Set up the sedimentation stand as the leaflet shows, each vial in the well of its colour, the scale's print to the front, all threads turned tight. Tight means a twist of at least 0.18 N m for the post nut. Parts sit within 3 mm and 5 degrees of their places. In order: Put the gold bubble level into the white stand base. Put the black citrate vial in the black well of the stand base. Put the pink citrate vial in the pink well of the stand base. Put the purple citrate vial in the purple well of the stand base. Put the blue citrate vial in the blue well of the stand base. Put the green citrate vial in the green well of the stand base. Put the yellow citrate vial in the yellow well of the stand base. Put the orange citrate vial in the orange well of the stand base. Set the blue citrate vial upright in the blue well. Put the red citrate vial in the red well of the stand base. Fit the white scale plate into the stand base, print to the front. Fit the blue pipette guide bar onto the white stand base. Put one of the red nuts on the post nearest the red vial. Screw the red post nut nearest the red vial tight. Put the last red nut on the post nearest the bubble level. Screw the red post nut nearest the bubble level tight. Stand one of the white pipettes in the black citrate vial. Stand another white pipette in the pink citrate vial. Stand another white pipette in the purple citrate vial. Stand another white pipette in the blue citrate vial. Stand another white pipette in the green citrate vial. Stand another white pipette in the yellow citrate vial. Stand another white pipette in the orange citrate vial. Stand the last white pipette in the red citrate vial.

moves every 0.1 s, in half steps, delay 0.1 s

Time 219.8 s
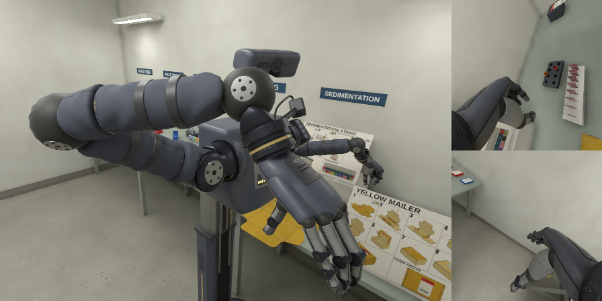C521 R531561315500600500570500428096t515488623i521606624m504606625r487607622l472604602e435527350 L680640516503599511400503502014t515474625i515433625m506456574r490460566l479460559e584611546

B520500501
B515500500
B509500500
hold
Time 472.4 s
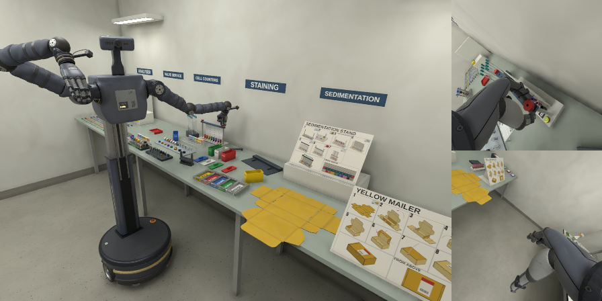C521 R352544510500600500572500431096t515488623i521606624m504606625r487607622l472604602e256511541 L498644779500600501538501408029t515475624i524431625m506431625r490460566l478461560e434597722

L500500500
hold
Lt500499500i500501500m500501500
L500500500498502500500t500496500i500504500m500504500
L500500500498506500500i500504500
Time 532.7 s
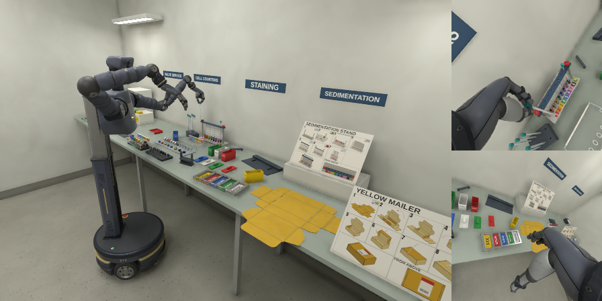C521 R431570594500600500599500514096t515488623i521606624m504606625r487607622l472604602e347537538 L448597807499600500407499463005t513462625i523445626m506441626r490459561l479460555e372601783

L584460453500478500500
L588470454500478500500
L591480456500480500500
L593488456502482500500
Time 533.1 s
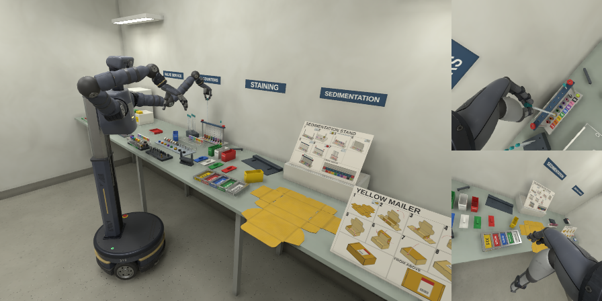C521 R431570594500600500599500514096t515488623i521606624m504606625r487607622l472604602e347537538 L467589797498600499415498448005t513462625i523445626m506441626r490459561l479460555e388589771

L591496458502484500500
L575502465
L556508475
L531516489
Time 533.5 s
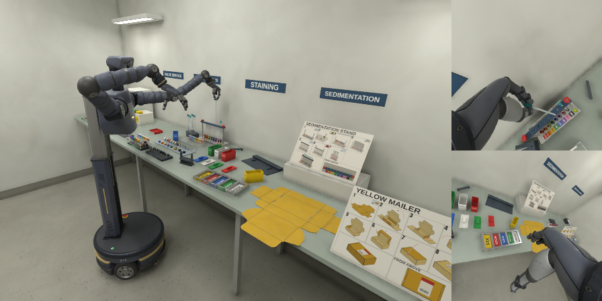C521 R431570593500600500599500514096t515488623i521606624m504606625r487607622l472604602e347537538 L484588789498600500420498441005t513462625i523445626m506441626r490459561l479460555e397575758

L512522497
L502518502
L502508502
L500502502500498500500
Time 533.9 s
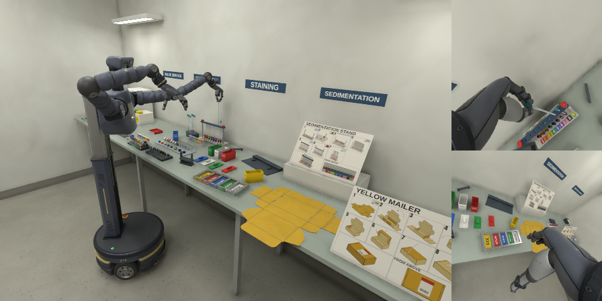C521 R431570594500600500599500514096t515488623i521606624m504606625r487607622l472604602e347537538 L487591788498600500420499441005t513462625i523445626m506441626r490459561l479460555e397577757

hold
L500500498500500500500
hold
hold
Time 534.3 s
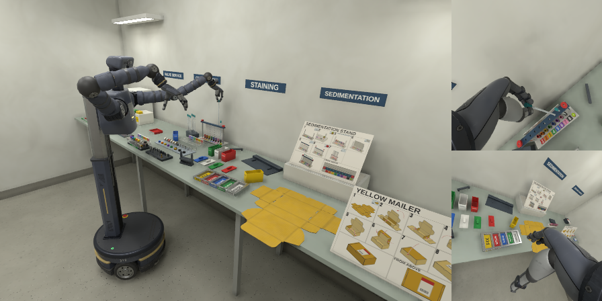C521 R431570593500600500599500514096t515488623i521606624m504606625r487607622l472604602e347537538 L487591788498600500420499440005t513462625i523445626m506441626r490459561l479460555e398576757

hold
hold
L497506508
L495512514
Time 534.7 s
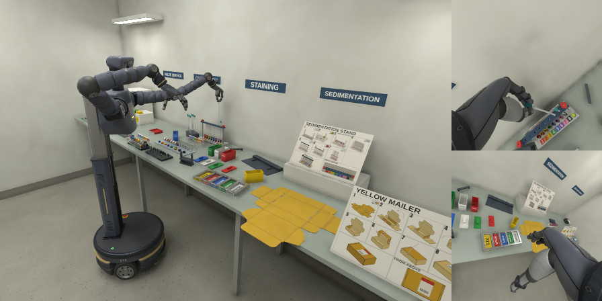C521 R431570593500600500599500514096t515488623i521606624m504606625r487607622l472604602e347537538 L487592788498600500420498440005t513462625i523445626m506441626r490459561l479460555e397577757

L497512512
L501508506
L500506500
L500508498
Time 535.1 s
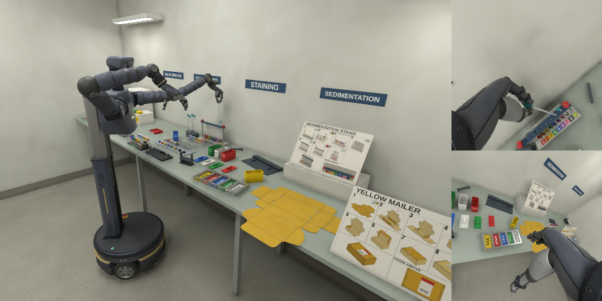C521 R431570594500600500599500514096t515488623i521606624m504606625r487607622l472604602e347537538 L487594790498600500420498440005t513462625i523445626m506441626r490459561l479460555e397578758

L500508498
L500506500
hold
L500502500
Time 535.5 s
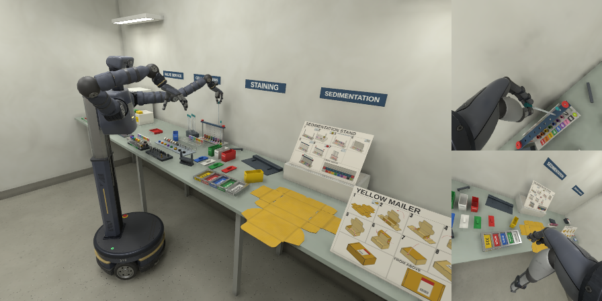C521 R431570594500600500599500514096t515488623i521606624m504606625r487607622l472604602e347537538 L487595790498600500420498440005t513462625i523445626m506441626r490459561l479460555e397580758

hold
hold
hold
L500514500
L498530500
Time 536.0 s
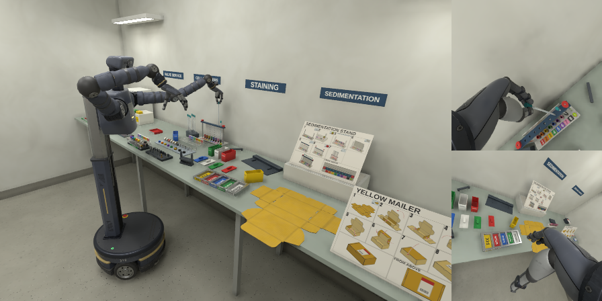C521 R431570594500600500599500514096t515488623i521606624m504606625r487607622l472604602e347537538 L487596790498600500420499440005t513462625i523445626m506441626r490459561l479460555e397581759

L498550502
L500562502500500498500
L500570500
L500572500
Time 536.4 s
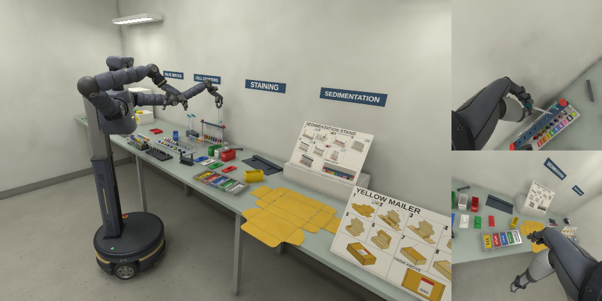C521 R431570594500600500599500514096t515488623i521606624m504606625r487607622l472604602e347537538 L487609790499600500420499440005t513462625i523445626m506441626r490459561l479460555e395591760

L500572500
L500570500
L500562500
L500554500
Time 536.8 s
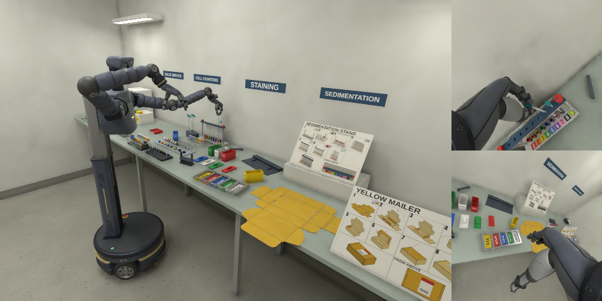C521 R431570594500600500599500514096t515488623i521606624m504606625r487607622l472604602e347537538 L487624790499600500420499440005t513462625i523445626m506441626r490459561l479460555e392600761

L500546500
L498544500
L498540500
L500534502
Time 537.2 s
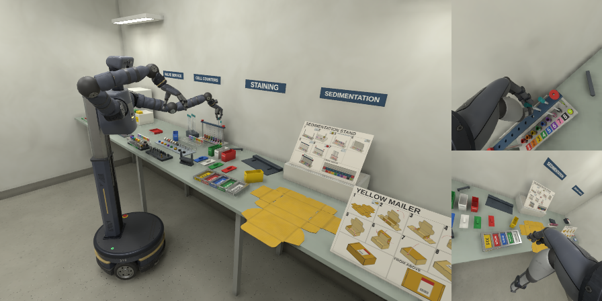C521 R431570593500600500599500514096t515488623i521606624m504606625r487607622l472604602e347537538 L487633789499600500420499440005t513462625i523445625m506441626r490459561l479460555e391605761

L500520502
hold
hold
hold
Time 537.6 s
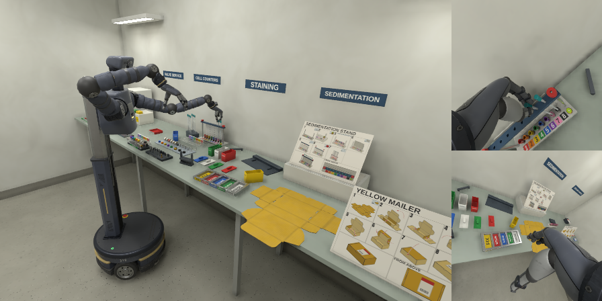C521 R431570593500600500599500514096t515488623i521606624m504606625r487607622l472604602e347537538 L487636789499600500420499440005t513463625i523445625m506441626r490459561l479460555e391606760

Lt499500500i500501500m500501500
Lt500501500i500501500m500501500
Lt500501500i500498500m500498500
L500498502t500502500i500496500m500497500
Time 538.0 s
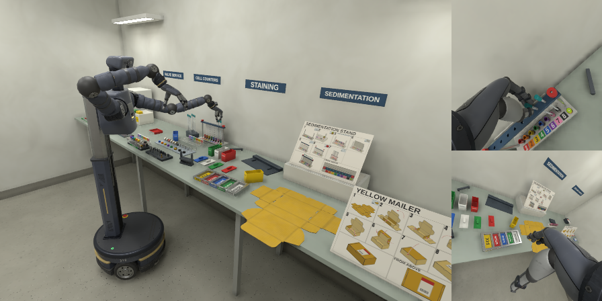C521 R431570594500600500599500514096t515488623i521606624m504606625r487607622l472604602e347537538 L487636790499600500420499440007t513464626i523445626m506441626r490459561l479460555e391606760

Lt500503500i500495500m500495500
Lt500509499i500492500m500492500r500500501l500500501
Lt501508499i500493500m500494500r500500502l500500502
Lt501505499m500499500
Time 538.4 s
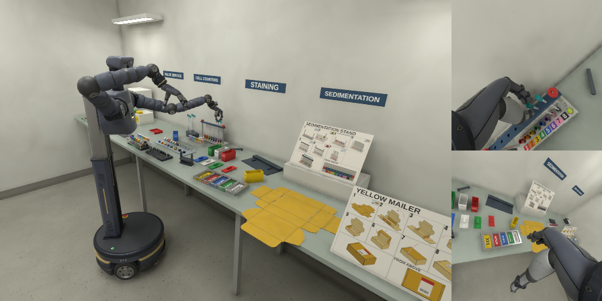C521 R431570594500600500599500514096t515488623i521606624m504606625r487607622l472604602e347537538 L487636790499600500420499440022t514472625i523437626m506433626r490459562l478460556e391606760

Lt501501500r500500502l500500502
Lt501499500r500500502
Lr500500502l500500502
Lr500500502
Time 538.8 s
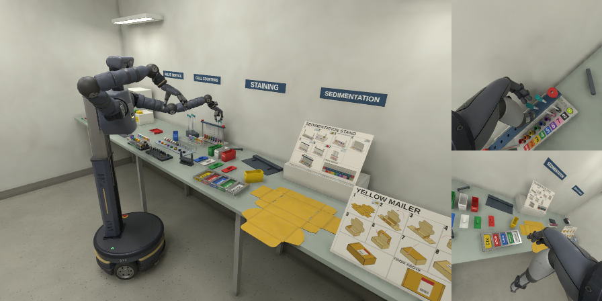C521 R431570594500600500599500514096t515488623i521606624m504606625r487607622l472604602e347537538 L487636790499600500420499440023t515472625i523435626m506434626r490459564l478460558e391606760

L500492500
L500478500r500501501l501501501
L498468502
L496470504
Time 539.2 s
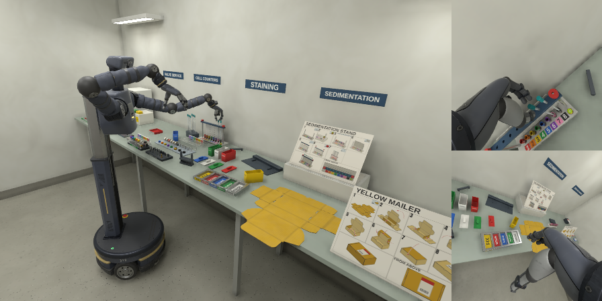C521 R431570594500600500599500514096t515488623i521606624m504606625r487607622l472604602e347537538 L487632790499600500420499440023t515472625i523435626m506434626r490460566l479461560e391604761

L489476515
L479484532
L462490551
L448494569
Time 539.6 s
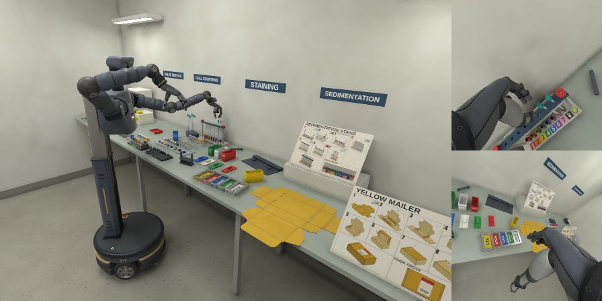C521 R431570593500600500599500514096t515488623i521606624m504606625r487607622l472604602e347537538 L482628796499600500420499440023t515472625i523435626m506434626r490460566l479461560e388604765

L434496578500494500500
L430500578500488500500
L426506573500484500500e444520549
L421510567500482500500
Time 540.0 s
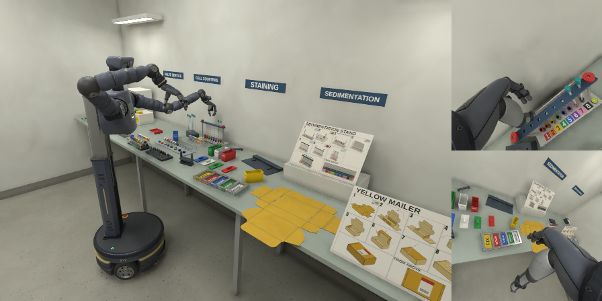C521 R431570594500600500599500514096t515488623i521606624m504606625r487607622l472604602e347537538 L467628812499600500425500434023t515472625i523435626m506434626r490460566l479461560e378609775

L417510563500482500500
L417508559500480500500
L415506559500478500500
L415504559500480500500
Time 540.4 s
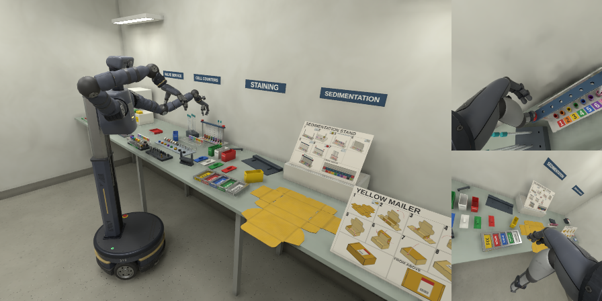C521 R431570594500600500599500514096t515488623i521606624m504606625r487607622l472604602e347537538 L449630825500600500435500424023t515472625i523435626m506434626r490460566l479461560e364614783

L417502561500482500500
L421500561500482500500
L432498554500486500500
L449498542500492500500
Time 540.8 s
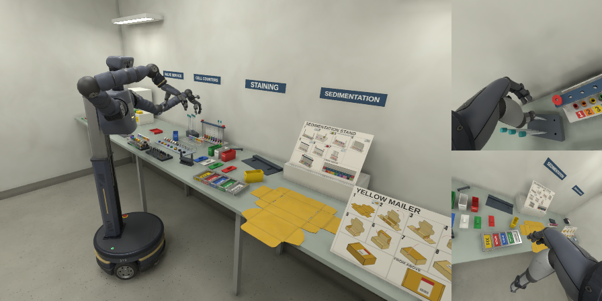C521 R431570594500600500599500514096t515488623i521606624m504606625r487607622l472604602e347537538 L433630838501600500445500416023t515472625i523435626m506434626r490460566l479461560e351615789

L470500527500496502500
L487502511
L496502502
hold
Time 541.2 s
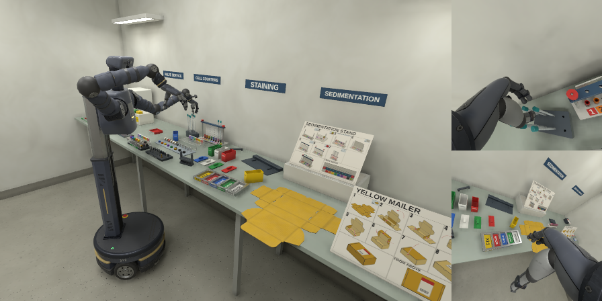C521 R431570594500600500599500514096t515488623i521606624m504606625r487607622l472604602e347537538 L428630842500600500447500415023t515472625i523435626m506434626r490460566l479461560e348614790

hold
hold
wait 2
L500510498
L500520498498498498500
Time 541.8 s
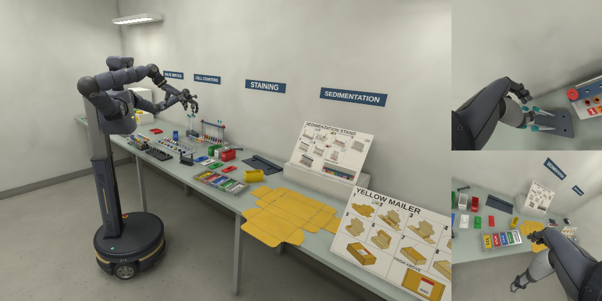C521 R431570594500600500599500514096t515488623i521606624m504606625r487607622l472604602e347537538 L428631842500600500447500415023t515472625i523435626m506434626r490460566l479461560e348615790

L500530498
L500532500
L498530500
L498522500
